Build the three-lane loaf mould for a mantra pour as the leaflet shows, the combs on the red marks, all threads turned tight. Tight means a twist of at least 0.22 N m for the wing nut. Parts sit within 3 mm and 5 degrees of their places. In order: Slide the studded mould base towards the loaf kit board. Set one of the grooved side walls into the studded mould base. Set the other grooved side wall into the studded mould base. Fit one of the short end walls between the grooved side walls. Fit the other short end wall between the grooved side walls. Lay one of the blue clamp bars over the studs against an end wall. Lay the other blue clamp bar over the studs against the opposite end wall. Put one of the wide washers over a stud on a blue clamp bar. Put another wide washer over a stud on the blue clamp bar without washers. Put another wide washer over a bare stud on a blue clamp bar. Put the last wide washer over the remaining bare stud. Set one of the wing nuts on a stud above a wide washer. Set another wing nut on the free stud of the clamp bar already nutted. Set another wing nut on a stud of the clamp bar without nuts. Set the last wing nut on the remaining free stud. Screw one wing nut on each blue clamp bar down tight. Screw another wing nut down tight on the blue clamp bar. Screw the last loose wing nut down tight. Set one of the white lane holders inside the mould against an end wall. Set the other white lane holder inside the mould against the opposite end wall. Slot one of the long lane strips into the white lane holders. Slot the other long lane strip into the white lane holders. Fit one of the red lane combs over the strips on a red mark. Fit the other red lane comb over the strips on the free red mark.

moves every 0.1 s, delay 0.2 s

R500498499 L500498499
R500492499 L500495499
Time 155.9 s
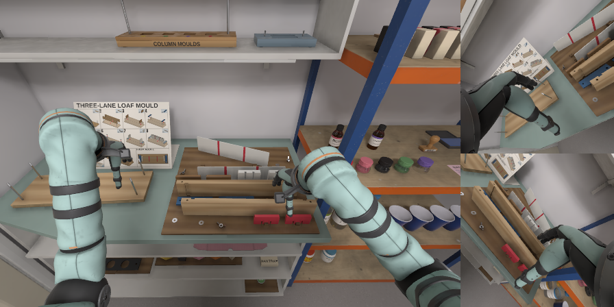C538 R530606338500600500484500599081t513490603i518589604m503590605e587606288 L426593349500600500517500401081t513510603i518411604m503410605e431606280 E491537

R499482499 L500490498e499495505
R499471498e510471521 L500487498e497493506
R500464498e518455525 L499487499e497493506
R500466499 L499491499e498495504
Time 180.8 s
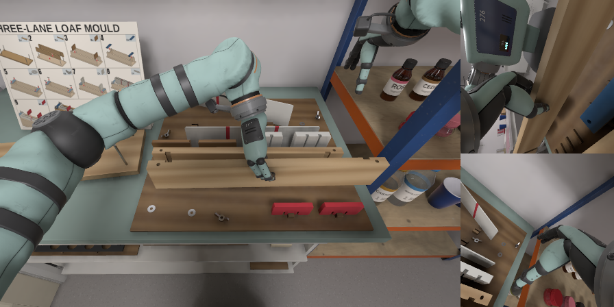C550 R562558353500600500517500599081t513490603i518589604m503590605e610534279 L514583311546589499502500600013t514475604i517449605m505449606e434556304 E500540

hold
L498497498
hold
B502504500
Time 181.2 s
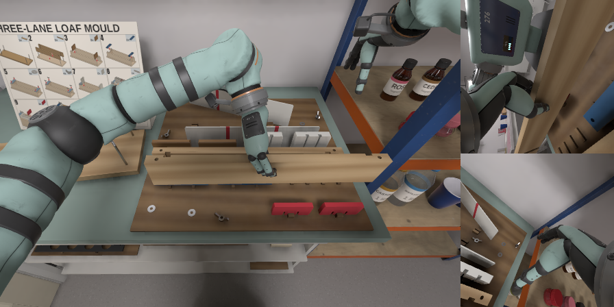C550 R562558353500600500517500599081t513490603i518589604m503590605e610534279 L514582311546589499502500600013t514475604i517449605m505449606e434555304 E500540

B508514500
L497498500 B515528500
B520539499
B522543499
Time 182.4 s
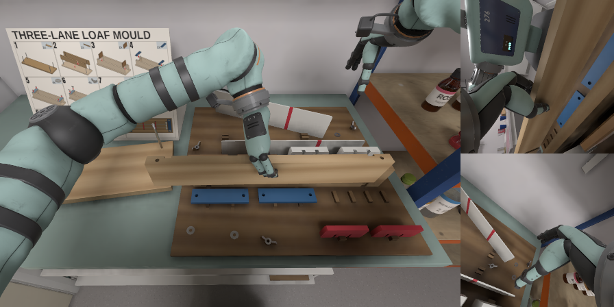C550 R562558353499600500517500599081t513490603i518589604m503590605e609534279 L514581311545589500502500600013t514475604i517449605m505449606e433555304 E500540

hold
hold
hold
R500487498t500503501i500497501m500497500 L500487498500498500500
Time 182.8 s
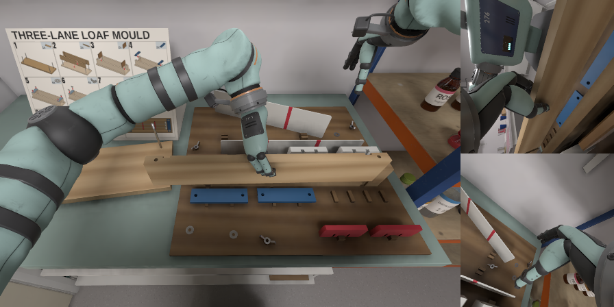C550 R562558353500600500517500599081t513490603i518589604m503590605e610534278 L514582311546589499502500600013t514475604i517449605m505449606e435555304 E500540

R498476499t500509501i500491501m500491500 L498476499500495500500
R497474499t500512501i500489501m500488500 L495468499500491500500
R498478498t500512500i500488500m500488500 L492466500500486499500
R499486498t500511500i500489500m500488500 L487475501500481499500
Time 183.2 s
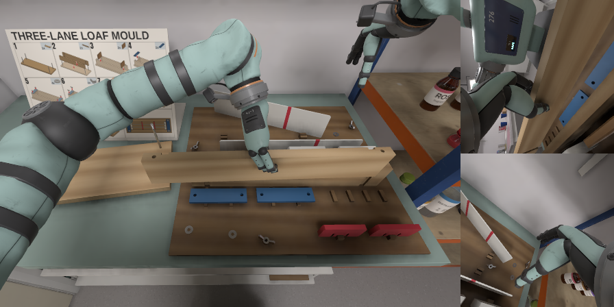C550 R562554353500600500517500599081t513493604i518585605m503586605e608532279 L514577311545589501498500600013t514475604i517449605m505449606e433552304 E500540

Rt500511500i500489500m500488500 L483488502500478500500
Rt500511500i500494500m500496500 L482495503500477500500
Rt500502500i500499500m500499500 L481497504500477500500
Rt500502500i500498500m500499500 L480498503500477500500t502463480m499516492
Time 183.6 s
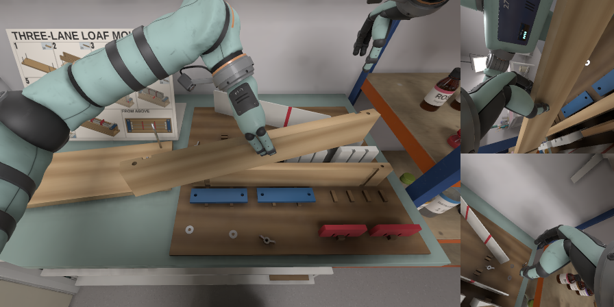C550 R562548353500600500517500599048t513509605i518569606m503570605e608530280 L509567313543589515467500594013t514475604i517449605m505449606e419549302 E500540

Rt501514498i500489499m500493499 L481498503500477500500
Rt500501500i500498500m500498500 L481498503500477500500
Rt500507499i500496499m500496499 L481497503501477500500
Rt499493500i500505500m500501500 L482497503501477500500m503514492
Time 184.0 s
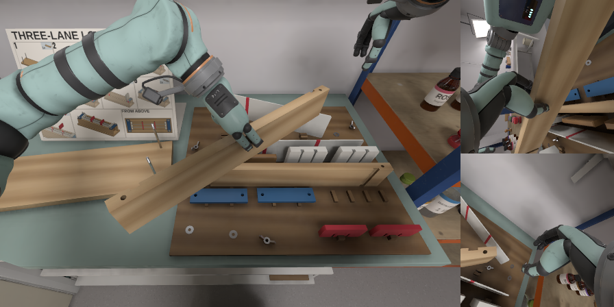C550 R562548353500600500517500599035t513517604i518563605m504566605e608530280 L501567316535589530436500577013t513475604i517449605m502449606e406548298 E500540

Rt500495500i500503500 L484498503500477500500e478490488
L487498502500477499500e483488489
L490497501500477500500
L493497499500477500500i499525488m499516492
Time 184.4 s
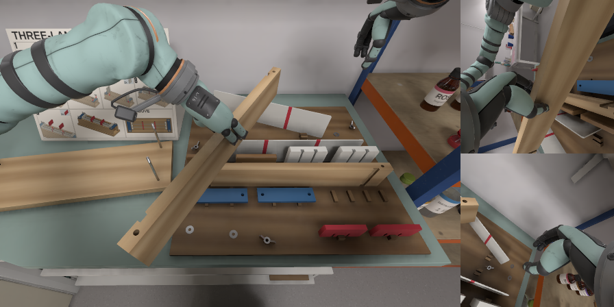C550 R562548353500600500517500599039t513514604i518565605m504566605e608530280 L494567318524589540415499553013t514475604i517449605m504449606e398545293 E500540

L497497498500477500500
L502497496500477500500
L505497495500477500500
L507497494500477500500
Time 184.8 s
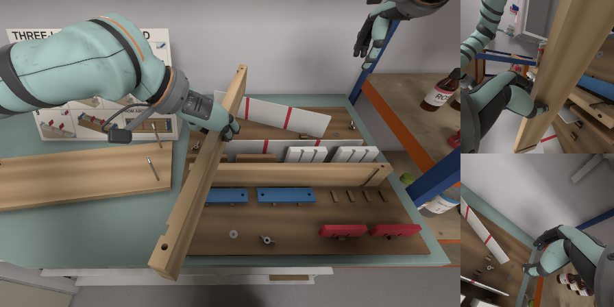C550 R562548353500600500517500599042t513512604i518566605m504566605e608530280 L490567319507589546401499515014t513475604i518449605m505448606e395537290 E500540

L509497494500477500500
L510497494501476500500
L509497493500476500500
L508497494500476500500
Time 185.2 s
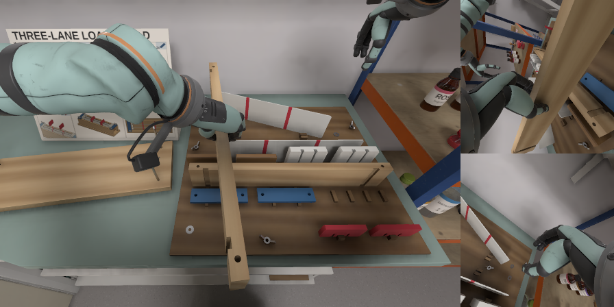C550 R562548353500600500517500599042t513512604i518566605m504566605e608530280 L492567317492588546401499485014t513475604i518449605m505448606e400532293 E500540

L506497495500477500500
L498497497500477500500
L488498500500476500500
L474497505500477500500
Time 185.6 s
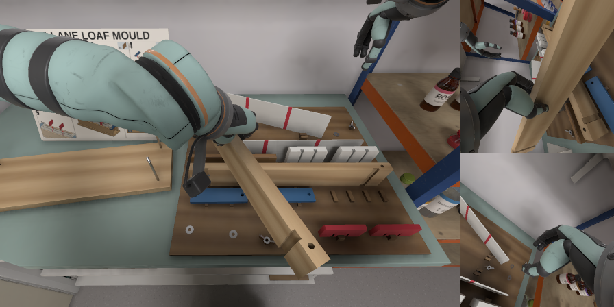C550 R562548353500600500517500599042t513512604i518566605m503566605e608530280 L495567315474588539415499447014t513475604i518449605m505448606e414519296 E500540

L461497509500478500500
L452497511500481500500
R496498498 L449497512500484500500
R488498498500499501500 L448498513500486501500
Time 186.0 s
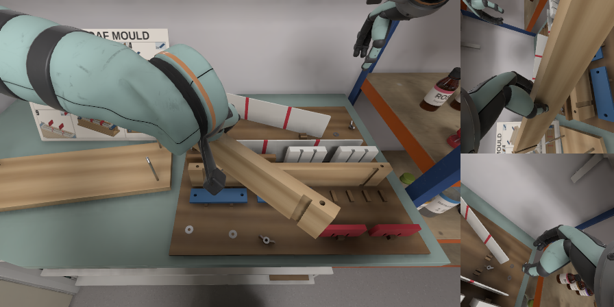C550 R562548353500600500517500599042t513512604i518566605m503566605e607530280 L482567318462588529438499421014t513475604i518449605m505448606e408514291 E500540

R477498498500498501500 L447498513500486501500
R463498497500497502500 L447498513500486500500
R452498496501497503500 L447498513500487500500
R445499496501496504500 L447498513499487501500
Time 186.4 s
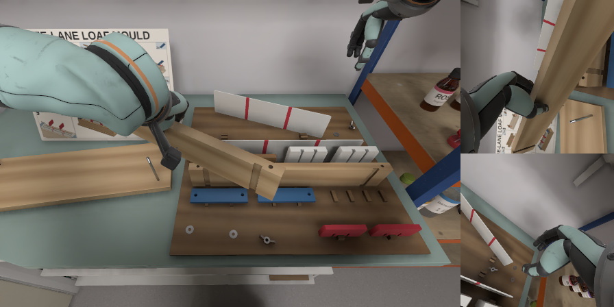C550 R557548353499600500515500599042t513512604i518566605m504566605e606530282 L462567323457588521455499411014t513475604i518449605m505448606e397515285 E500540

R441499496500496504500 L448497513500487501500
R439500496500496505500 L448497514500486501500
R439501496501495505500 L448497514500486501500
R440501496501495505500 L449497513500487500500
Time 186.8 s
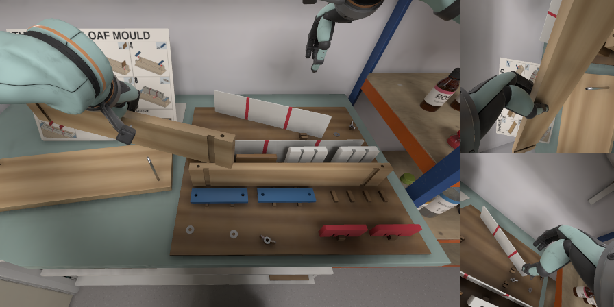C550 R534548352494600500510500600042t513512604i518566605m504566605e595528291 L439567330454588512473499404014t513475604i518449605m505448606e384518274 E500540

R441501496500496505500 L449497513500487500500t505464480m499517491
R441503495500496504500e456507516 L450497513501487501500
R441503496501495504500e455507513 L451497513501487501500m501516492
R441504496501495505500e456507509 L457499511500489501500t505463480m504511495
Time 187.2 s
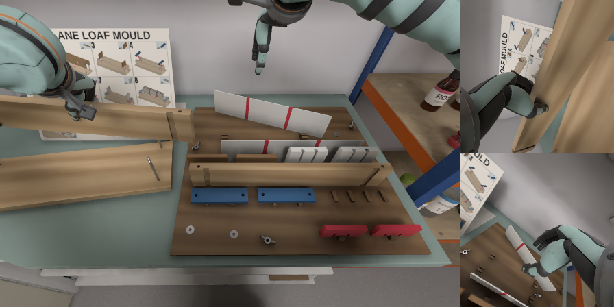C550 R503550351487599499502501600042t513512604i518566605m503566605e573528300 L413568336452588500497498400013t512475604i517449605m501449606e376522264 E500540

R441504496501495505500 L467501509500491501500
R442505496500496505500 L480505505501494501500t500464480i499526486m502511494
R443506496500496505500 L492509501
R443506496501495505500 L500505500
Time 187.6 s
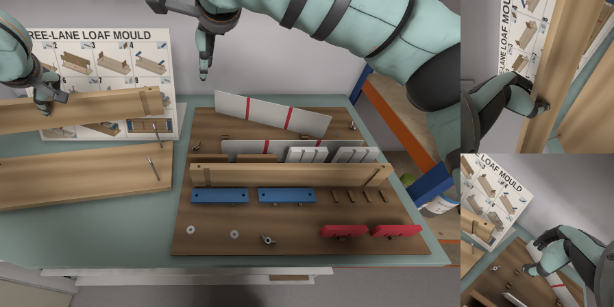C550 R476552350481598498495501600042t513512604i518566605m503566605e552530303 L395569341452588492513498401013t516475604i517448606m501450605e374524261 E500540

R443506496501496505500
R449505497501496505500 Lt500464481i498525488m502513494
R457505497501497505500
R469504497501498503500 L502497498
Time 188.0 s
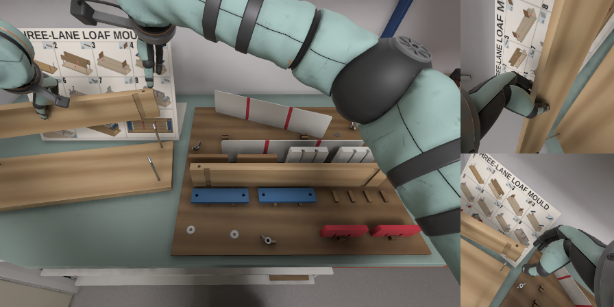C550 R453555348476597496489501599042t513512604i518566605m504566605e535531300 L394572342452588492513499401013t515475604i518449605m502450605e374525262 E500540

R481501498501498502500
R492499499501499502500
L502496499
hold
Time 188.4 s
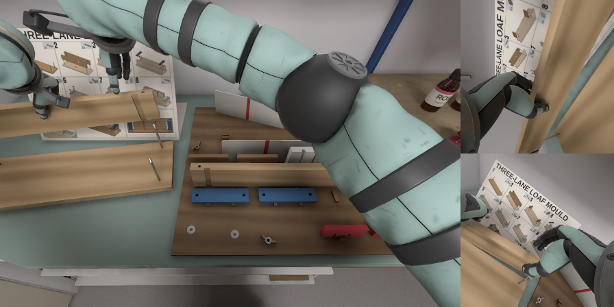C550 R437558348472596495485500599042t513512604i518566605m503566605e520533295 L394572342452588493513499401013t513475604i518448606m501449606e374525262 E500540

hold
hold
hold
hold
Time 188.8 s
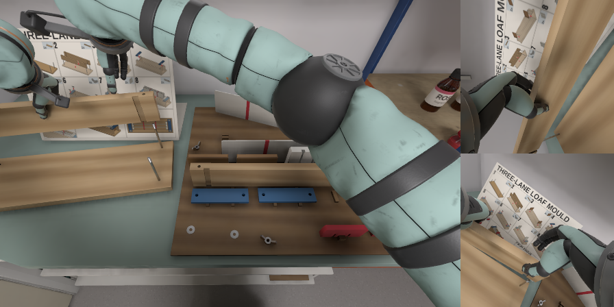C550 R437558348471596496485500599042t513512604i518566605m503566605e520533295 L394572342452587493513499401013t513475604i518448606m501449606e374525262 E500540

R503498498
R504498497 L503496498
R504498497 Lt501464481i498525487m503515493
hold
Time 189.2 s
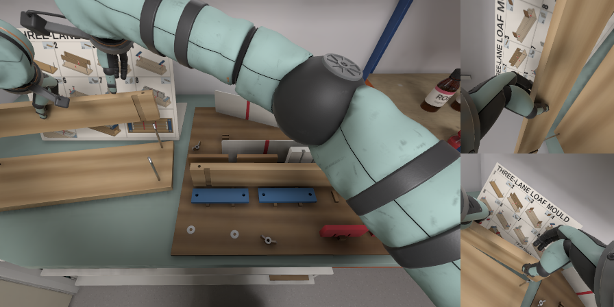C550 R437558348471596496485500599042t513512604i518566605m503566605e520533295 L394572342452588493513499401013t513475604i518448606m501449606e374525262 E500540

L502497499
Lm501516491
R501500499500499500500
R500509502500497500500 Li497523489m499519490
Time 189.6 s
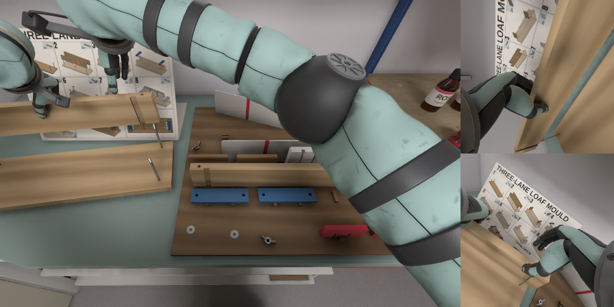C550 R437558348471596496485500599042t513512604i518566605m503566605e521533295 L395572342452588493513499401014t512475604i519449605m504448607e374525262 E500540

R499518505500496500500
R500521504500496500500 Lt510465482i497521490m496521489
R501520502
R502519499 Lt516465482i497518490m497522488
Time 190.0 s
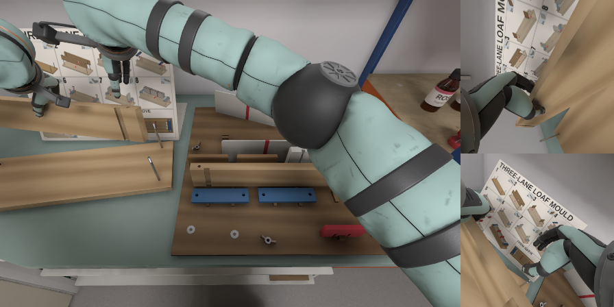C550 R436562349472596494481500598042t513512604i518566605m503566605e520536295 L395572342452588493513499401012t504474603i519452605m508446607e374525262 E500540

R502515498
R502507498 Lt517464481m499521489
Lm501518491
L502497498500499500500i497518491m502515493
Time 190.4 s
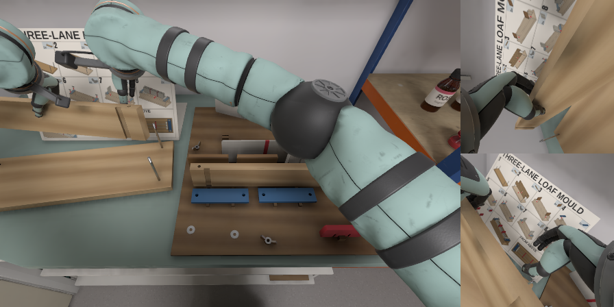C550 R436572350472596494480500598041t513512604i518566605m503566605e521541296 L395572342452588493513499401013t508476604i520452605m502448606e374525262 E500540

Rt500504500i500497500m500497500
Rt500505500i500495500m500496500
Rt500505500i500495500m500496500 Lt511460479i499520490m501516492
Rt500504500i500495500m500496500
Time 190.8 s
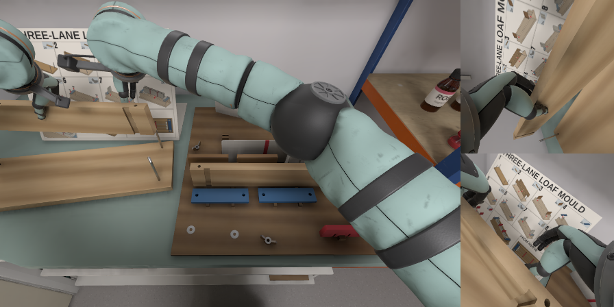C550 R436572350472596494479500598040t512513604i518566605m504566605e521541296 L395572341452588493513499401014t510477604i518452605m503449606e374525262 E500540

Rt500503500i500495500m500496500 L501496499
Rt500503500i500495500m500496500 Lt511460479m504513494
Rt500503500i500495500m500496500 L501497499
Rt501503500i500495500m500496500
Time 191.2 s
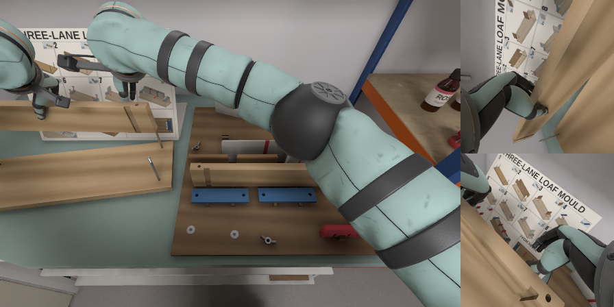C550 R436572350472596494479500598027t512520604i518560605m504561605e521541296 L395572341452588493513499401014t510478605i517452604m499449605e374525262 E500540

Rt501503500i500495500m500496500 Lt511460478m502515492
Rt501503500i500495500m500496500
Rt500503500i500495500m500496500
Ri500495500m500496500 Lt509460479m498516492
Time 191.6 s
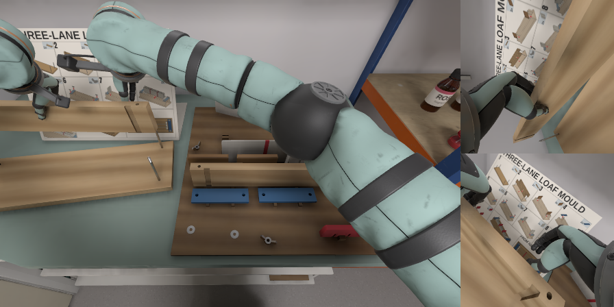C550 R436572350472596494479500598017t512524604i518553605m504555605e521541296 L395572341452588493513499401014t512477605i517452605m505450605e374525262 E500540

Rt500503501i500495500m500496501
Rt500503501i500494500m500496501
Rt500503500i500494500m500495500 Lt510460479m502513494
Rt500505500m500494500 Lm503512495
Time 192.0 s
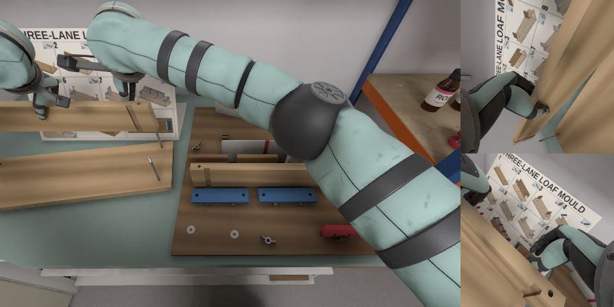C550 R436572350472596494480500598008t513529604i518547606m504551605e521541296 L395572341452588493513499401014t512478605i516452605m501450605e374525262 E500540

Rt500505500m500494499
Rm500495499 Lt509460478m501513493
Rt501501499i500498499m500499499
Rt502511496i499491497m500496499
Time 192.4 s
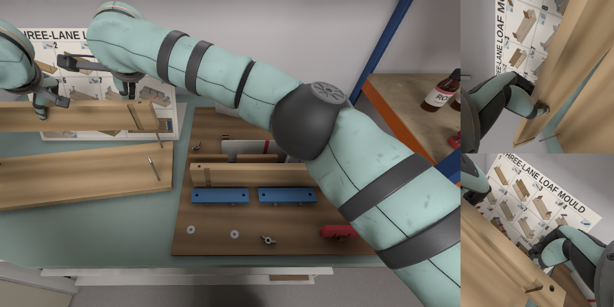C550 R436572350472596494479500598000t512533604i518543606m504545606e521541296 L395572341452588493513499401014t513477605i516452605m503450605e374525262 E500540

Rt502513495i499490496m500496498 Lt508460479m502511495
R502497498t501504499i499496499m500498500
R502490498t501501500
R502482499 Lt508459478m502512494
